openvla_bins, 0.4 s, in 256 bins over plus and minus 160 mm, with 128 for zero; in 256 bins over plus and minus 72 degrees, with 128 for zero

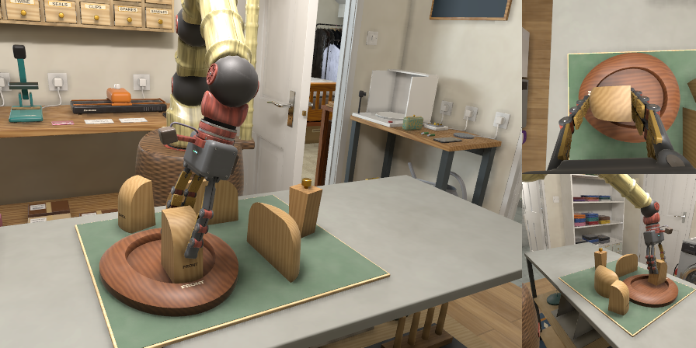R -134 108 737, -32 93 16, -50 -31 81, 74. Base. Camera 453, 6 -95 -32

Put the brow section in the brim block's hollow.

128 135 130 128 128 128 127 128 128 128
